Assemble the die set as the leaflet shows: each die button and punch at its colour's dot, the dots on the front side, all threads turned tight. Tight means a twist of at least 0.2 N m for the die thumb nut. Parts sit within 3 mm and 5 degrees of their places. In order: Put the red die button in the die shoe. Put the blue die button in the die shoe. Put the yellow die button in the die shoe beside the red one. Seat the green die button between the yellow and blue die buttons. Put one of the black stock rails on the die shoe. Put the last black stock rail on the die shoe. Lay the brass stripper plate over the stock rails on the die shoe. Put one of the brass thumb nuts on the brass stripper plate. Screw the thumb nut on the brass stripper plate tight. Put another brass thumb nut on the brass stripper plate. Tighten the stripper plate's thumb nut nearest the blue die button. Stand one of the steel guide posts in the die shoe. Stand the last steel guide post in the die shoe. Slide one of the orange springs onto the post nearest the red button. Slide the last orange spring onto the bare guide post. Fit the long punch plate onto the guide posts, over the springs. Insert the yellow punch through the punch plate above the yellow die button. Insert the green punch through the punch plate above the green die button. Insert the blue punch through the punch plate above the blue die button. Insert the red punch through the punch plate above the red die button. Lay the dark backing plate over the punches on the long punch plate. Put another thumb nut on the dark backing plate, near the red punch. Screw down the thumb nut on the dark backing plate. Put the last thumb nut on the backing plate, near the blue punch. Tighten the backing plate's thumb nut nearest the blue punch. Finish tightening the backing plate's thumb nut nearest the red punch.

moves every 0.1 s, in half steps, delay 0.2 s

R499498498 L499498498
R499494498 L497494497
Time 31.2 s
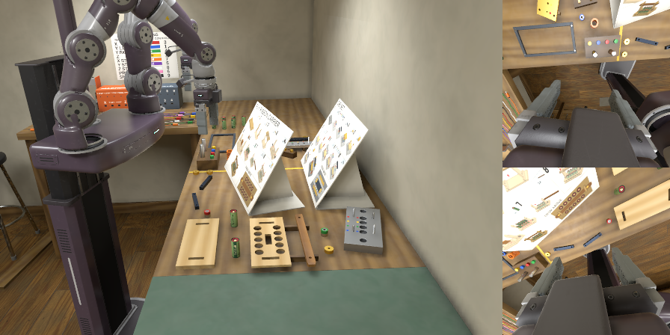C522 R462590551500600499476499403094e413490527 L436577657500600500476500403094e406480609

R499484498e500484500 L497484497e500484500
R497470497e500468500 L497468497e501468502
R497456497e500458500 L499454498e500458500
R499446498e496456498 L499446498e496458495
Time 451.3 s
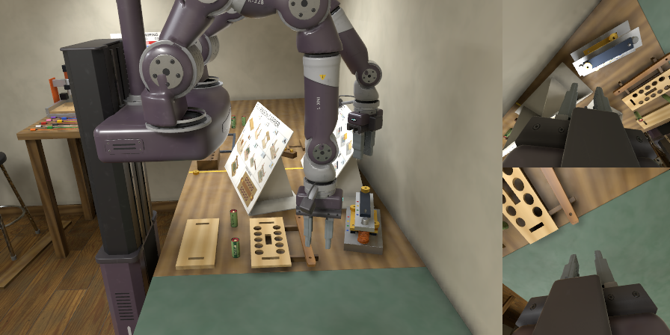C522 R533625438500600500597500476033e521499438 L575595516502600500421501438033e524487525

L454440548501478502500
L435468566500468503500
L418488583500460503503
L407498592500456503500
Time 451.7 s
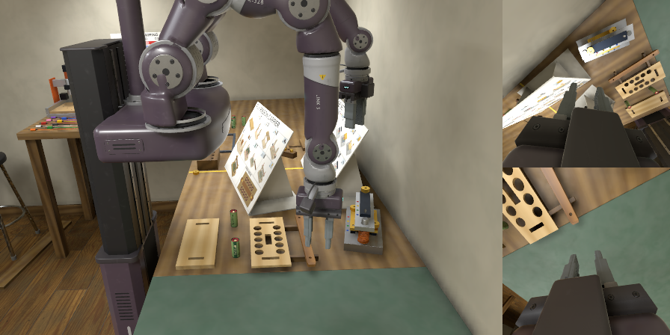C522 R533625438500600500597500476033e521499438 L567579525502600500431501428036e515473531

L402502591500454503503
L400502590501452502500
L401502587501452502500
L397502585503454503500
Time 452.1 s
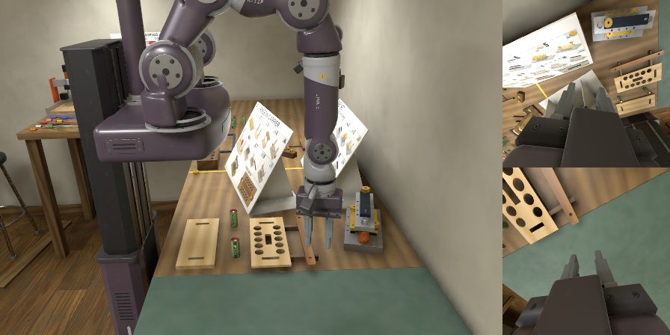C522 R533625438500600500597500476033e521499438 L548579544501600499457500410042e504466541

L395502584501454504505
L394502582501454502500
L391504579501452502500
L392510576503452503500e451498538
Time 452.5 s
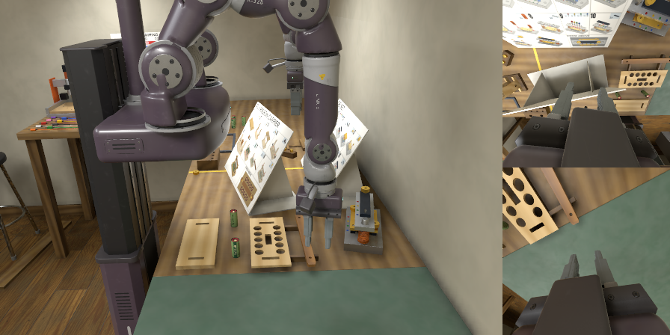C522 R533625438500600500597500476033e521499438 L527580562501600499490499401047e493462550

L392518573503454503500e455508542
L395536568503458503500
L399554563501458504500
L402566560503458503500
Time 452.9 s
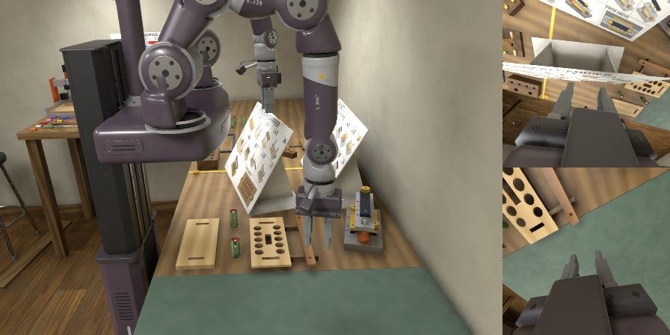C522 R533625438500600500597500476033e521499438 L505583578502600499524499403047e483464560

L402570557503460503500
L402572554501462502500
L400570551501462502500
L399570550504462502500
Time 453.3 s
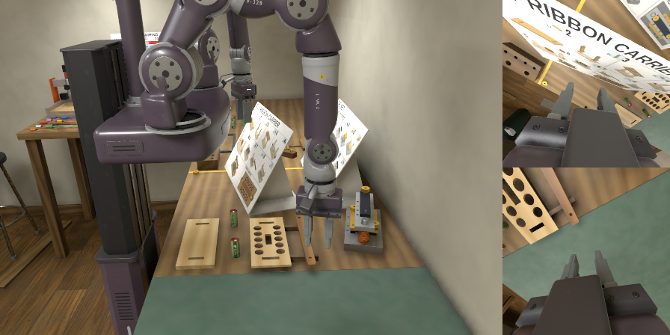C522 R533625438500600500597500476033e521499438 L485598590501600499551499414047e476475578

L399572547504460502500
L399572547501460502500
L399570547500460500500
L402570544503462500500
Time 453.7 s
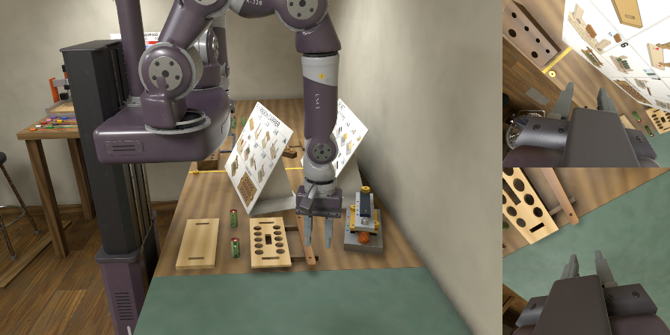C522 R533625438500600500597500476033e521499438 L464613601500600499573500432047e461489593

L408570539503466500500
L426568530503472500500
L448562519501480502500
L471550509501490502500
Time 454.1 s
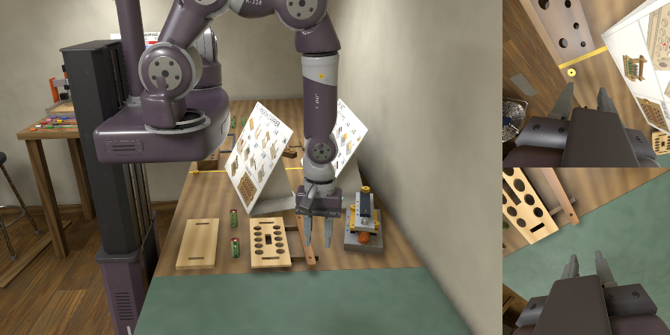C522 R533625438500600500597500476033e521499438 L444628611501600499588499453047e445505599

L487538503503496503500
L494524499
L496514498501498502500
hold
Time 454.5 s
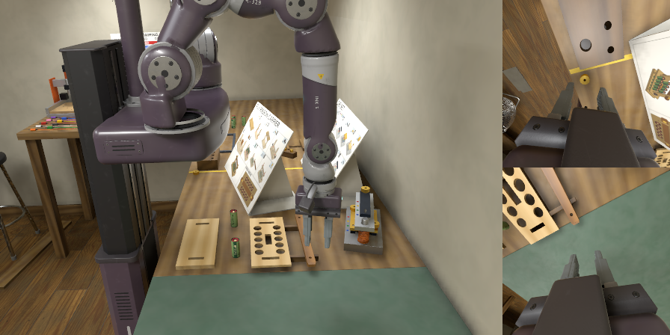C522 R533625438500600500597500476033e521499438 L439639613500600500591500459047e442514600

hold
hold
hold
hold
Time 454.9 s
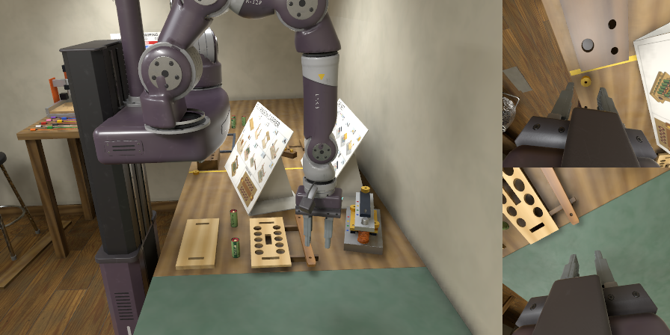C522 R533625438500600500597500476033e521499438 L438640613499600500591500459047e442515600

L502498496
hold
hold
hold
L498518494502500499495
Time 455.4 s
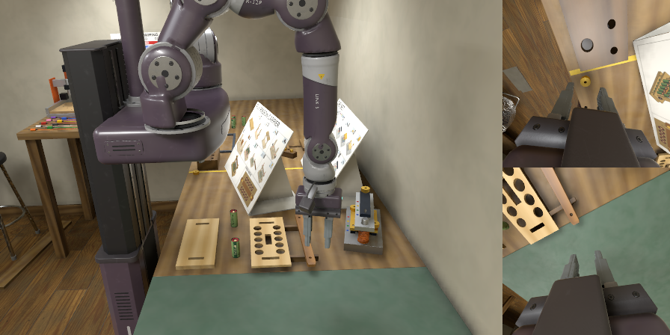C522 R533625438500600500597500476033e521499438 L439640613499600500591501459047e442515600

L498538491
L498548494
L499546496
L500534497
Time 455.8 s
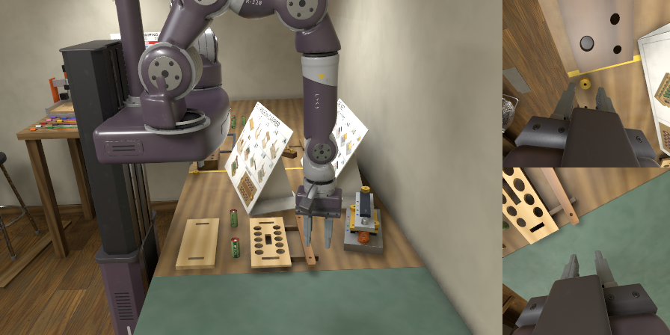C522 R533625438500600500597500476033e521499438 L438647612500600500591500459042e441521602

L500520497
L499510498
L499504498499500498472
hold
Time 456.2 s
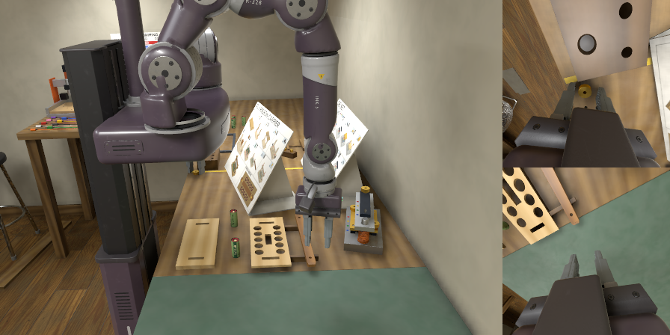C522 R533625438500600500597500476033e521499438 L438652612500600500591500459042e441527602

hold
hold
L500494497502500499500
L500478497
L499456498
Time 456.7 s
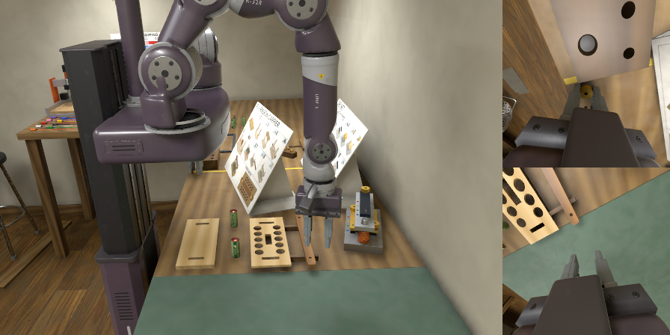C522 R533625438500600500597500476033e521499438 L438653612500600499591500459023e441527603

L500428500
L505408496
L521400491
L540404485499498498500
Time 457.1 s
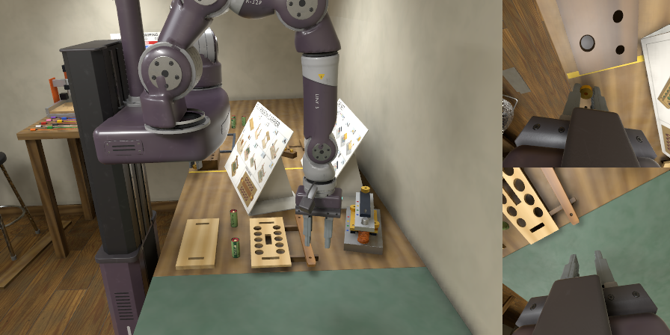C522 R533625438500600500597500476033e521499438 L439641612500600500591500459023e441513602

L565414475
L586422466499498498500
L593426459499498498500
L595426458499498498500
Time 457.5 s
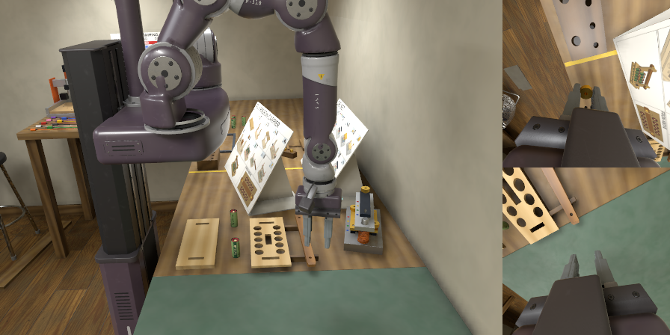C522 R532625438500600500597500476033e521499438 L449622608500600501592500460023e453494597

L594424457499498498500
L592424455499498498500
L591424453
L593424452496498498500
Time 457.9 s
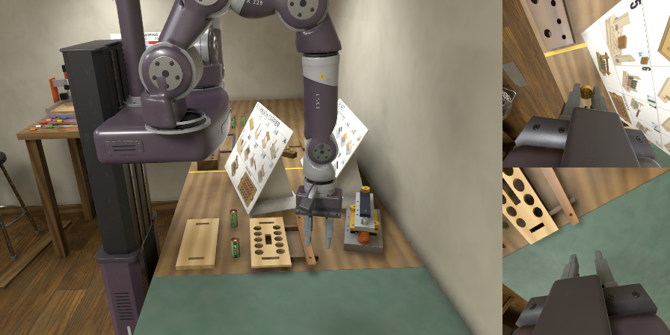C522 R533625438500600500597500476033e521499439 L467609600500600501592501462023e466483590

L590426449496496498500
L590426446
L592430442500498500500
L594438435500496500500
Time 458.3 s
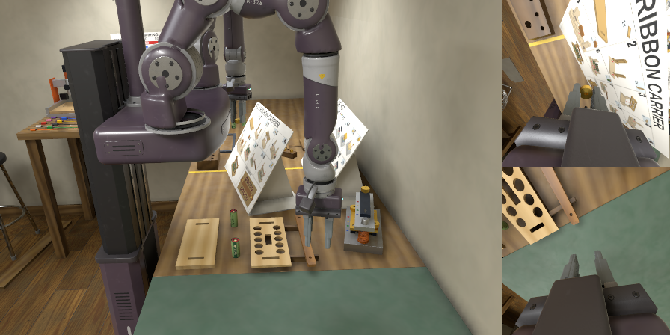C522 R533625438500600500597500476033e521499439 L489592587501600500593500464023e485464576

L595458427
L596478418497498500500
L595490414496498498500
L592496411497496497500
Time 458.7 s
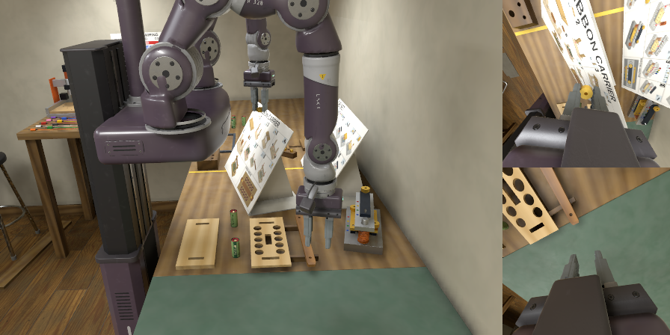C522 R533625438500600500597500476033e521499438 L509581573500600502594501466023e494458558

L590498408497496497500
L585500404496496498500
L581504400
L578510400499498498500
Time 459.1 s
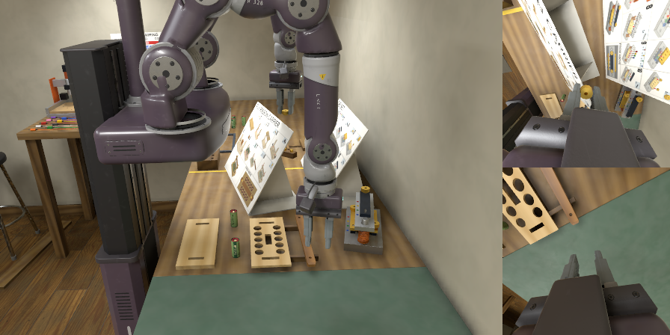C522 R533625438500600500597500476033e521499439 L529580555500600501595501468023e503460545

L574526401499496498500
L568542400
L562554402497498497500
L558558403497496497500
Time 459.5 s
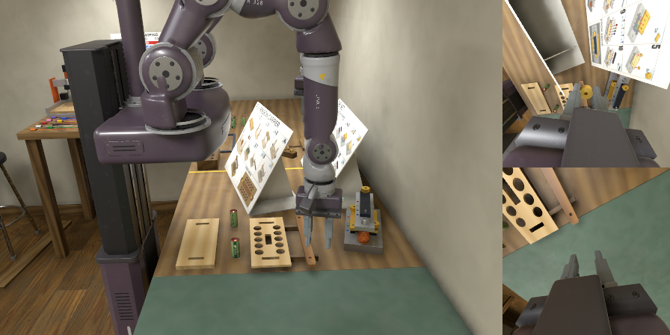C522 R533625438500600500597500476033e521499438 L545584534499600501596501471023e514468532

L554560401
L551558398
L548558398499498498500
L547560399499496498500
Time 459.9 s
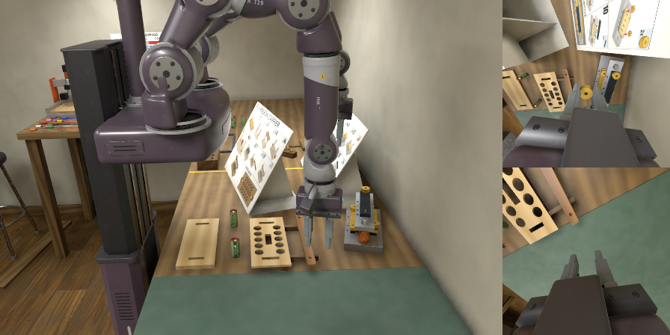C522 R533625438500600500597500476033e521499438 L558597513500600501596501472023e525482519

L542560400
L537558407497498497500
L529558425497498497500
L518556446
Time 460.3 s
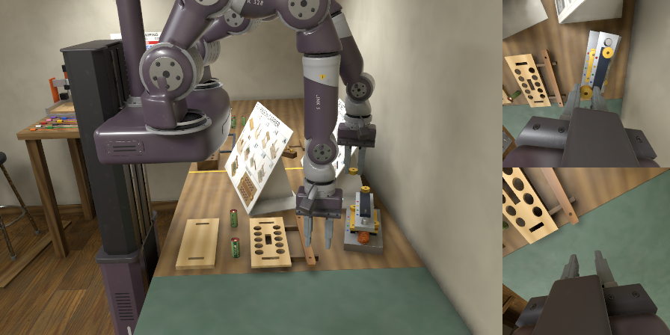C522 R533625438500600500597500476033e521499438 L568609492499600502597501474023e529499506

L509544470
L504532486
L501522494
L499514498
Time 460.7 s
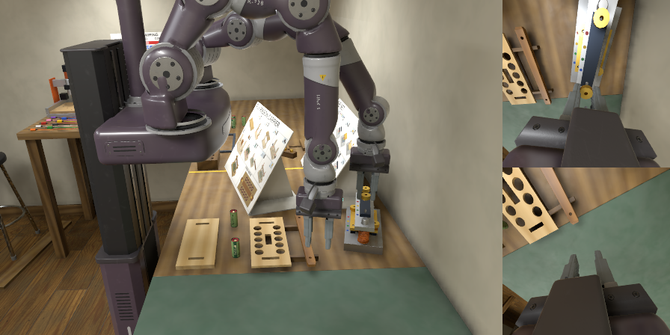C522 R533625438500600500597500476033e521499438 L572619482500600501597500475023e531510501

Le479534512
hold
Le477528513
Le477528513
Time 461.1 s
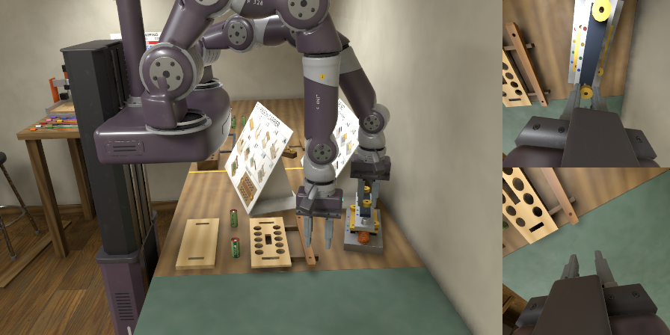C522 R533625438500600500597500476033e521499438 L572623481501600500597500475023e531513501

Le477528513
Le477528513
L497498503
L497498505
Re500500500 Le477526513
L497498503
Re500500500 Le476528512
Re500500500 Le476528512
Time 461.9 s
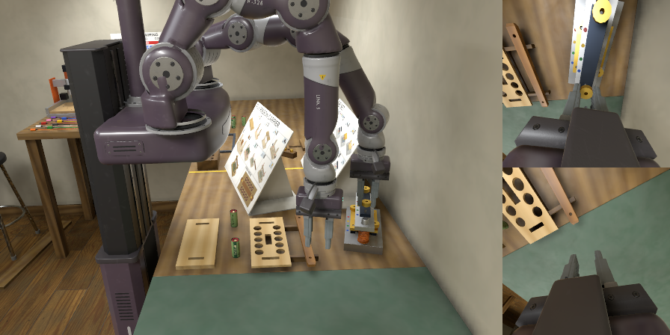C522 R533625438500600500597500476033e521499438 L572623482501600500597500475023e531513501

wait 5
L498500501
L497506500497498500500
L496510501
L496510501
L498508501
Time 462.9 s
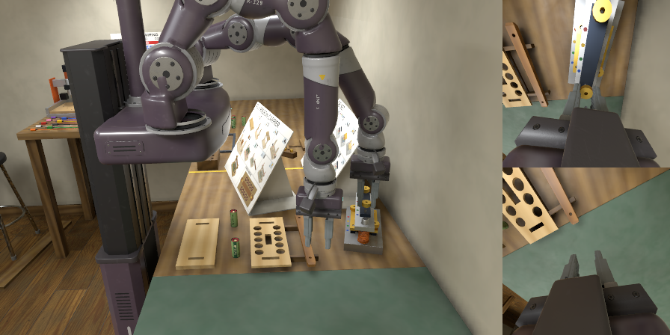C522 R533625438500600500597500476033e521499438 L572624482500600500597499476023e531514501

L498508501
L498508501
hold
hold
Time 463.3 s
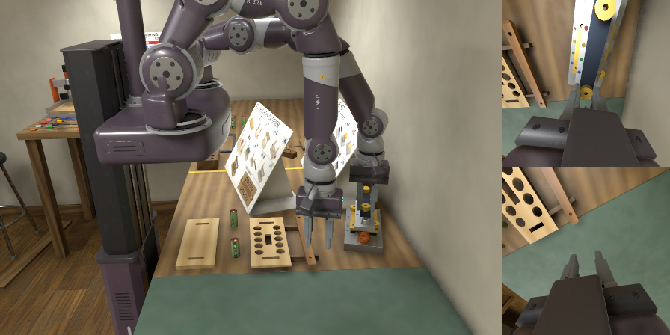C522 R533625438500600500597500476033e521499438 L572626482500600499597500476023e532516501

hold
L498498501
hold
hold
hold
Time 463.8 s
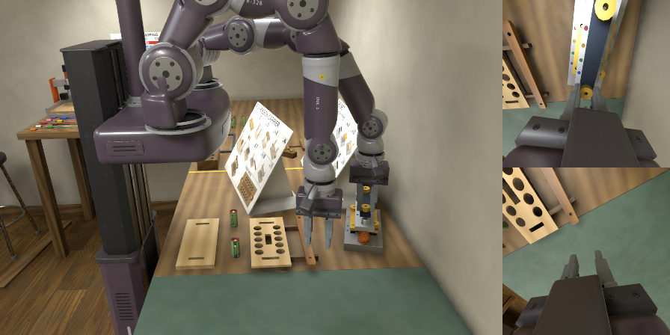C522 R533625438500600500597500476033e521499438 L572626482500600499597499475023e532516501

hold
L498500501500546500507
L497502503499592498500
L497502503499610498500
L497502503500608500500
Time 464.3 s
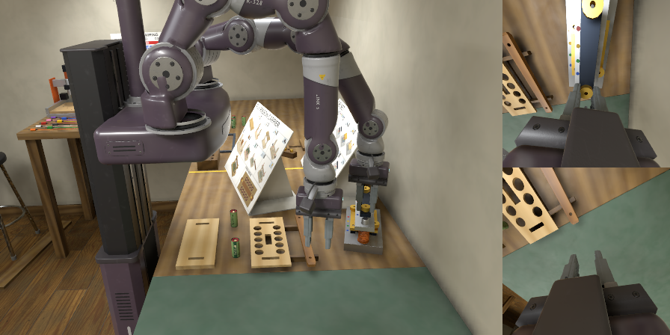C522 R533625438500600500597500476033e521499438 L572626482501600499584499445023e532516501

L498502504502610499500
L498502504502606499500
L498502504500582500500
L498502504500554500500
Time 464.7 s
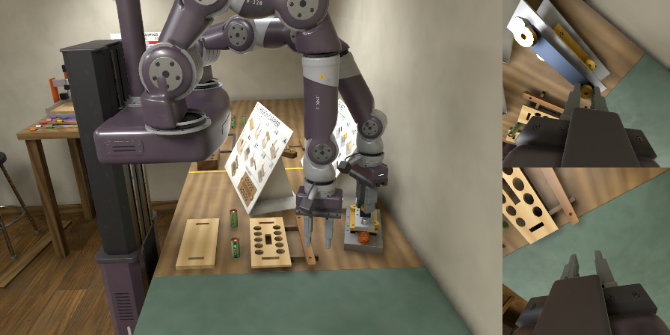C522 R533625438500600500597500476033e521499438 L572627482501600499520499402023e532516501

L498500504500540500500
L498500504502538499500
L498500504502536499500
L497500503500542500500
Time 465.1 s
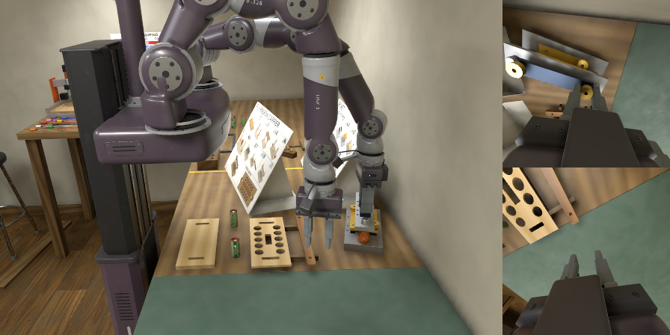C522 R533625438500600500597500476033e521499438 L572627482500600499485499401023e532516501

L498500504499568498500
L498500504499594498500
L500500503502606499500
L500500503502610499500
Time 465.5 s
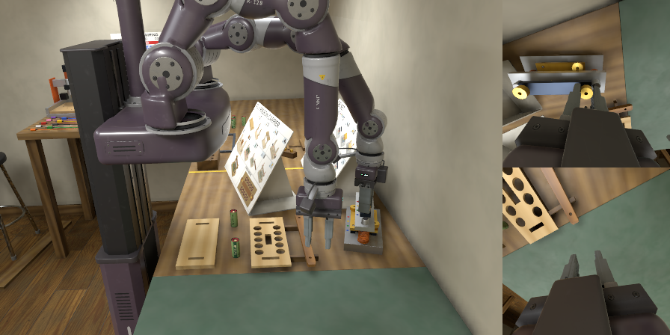C522 R533625438500600500597500476033e521499438 L572627482500600498440499420023e532516501

L500500503500610497500
L500500503500610497500
L500500503502610499500
L500500503502610499500
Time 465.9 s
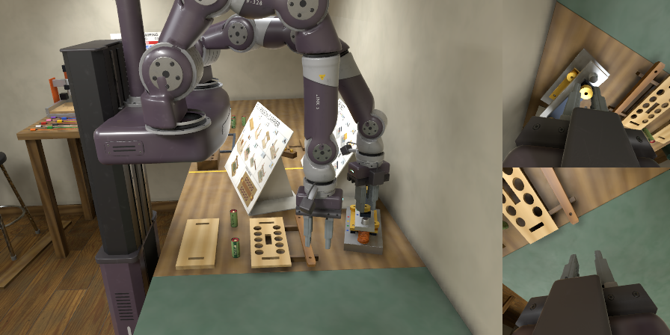C522 R533625438500600500597500476033e521499438 L572627482501600499402500478023e532516501

L500500503500610497500
L500500503499610498500
L500500503500610500500
L498500501500610497500
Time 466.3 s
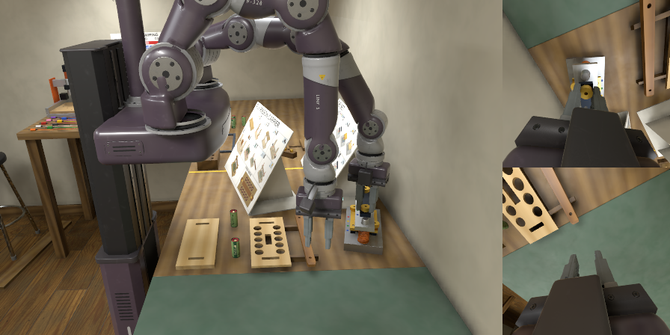C522 R533625438500600500597500476033e521499438 L572627482500600499424501565023e532517502

L498500501500610497500
L498500501500604500510
L497500503500566500508
L497498503499516498500
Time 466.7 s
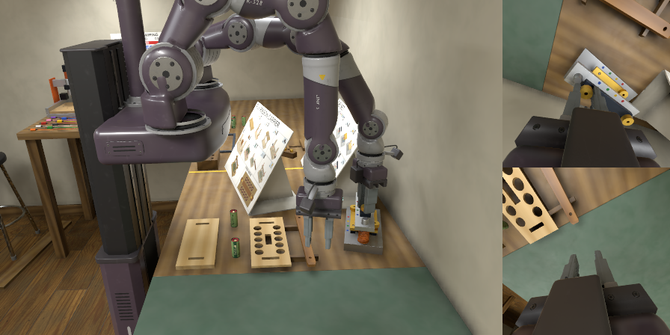C522 R533625438500600500597500476033e521499438 L572627482500600499485501599023e531517501

L497496503499454498500
L498496501500408500500
L497496500500388500500
L497498500500382500500
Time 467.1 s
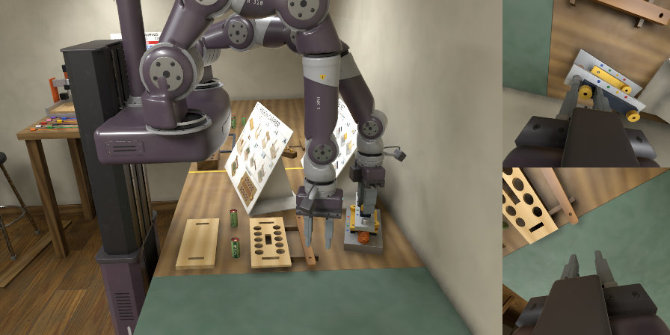C522 R533625438500600500597500476033e521499438 L572627482501600499470501595031e531516501

L498498501498382501500
L498498501500382503500
L498498501501384502500
L497498503500390500500
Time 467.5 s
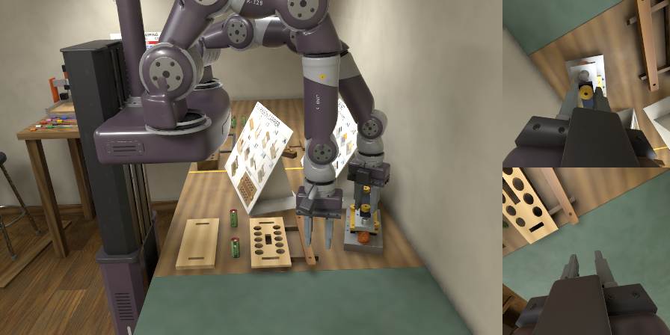C522 R533625438500600500597500476033e521499438 L572627482500600499407501538031e531516502

L497498503500416500500
L497498503500444500500
L498500501500458500500
L498498501498462501500
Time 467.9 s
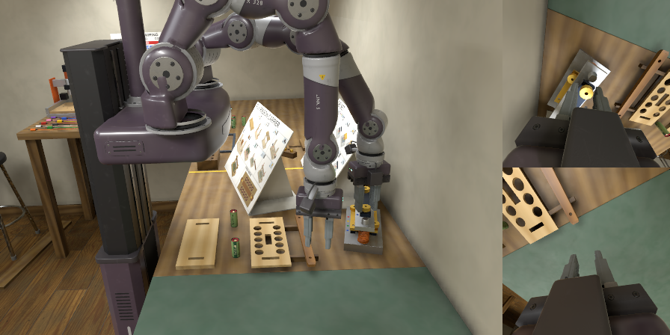C522 R533625438500600500597500476033e521499438 L572627482501600499403501475031e531516501

L498498501498462501500
L498498501500458500500
L496498501500430500500
L496498501500400500500
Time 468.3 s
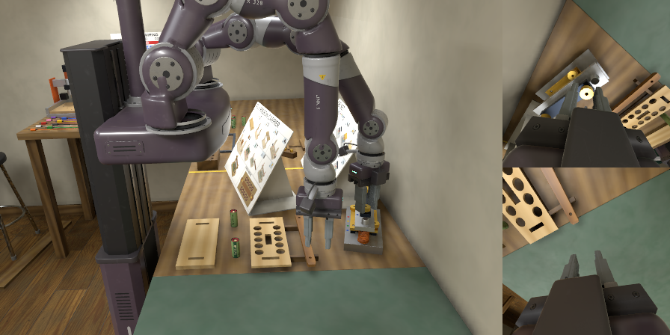C522 R533625438500600500597500476033e521499438 L572627482500600499415500448031e531517502

L498498501500388500500
L498498501498384501500
L497498503498384501500
L497498503500382500500
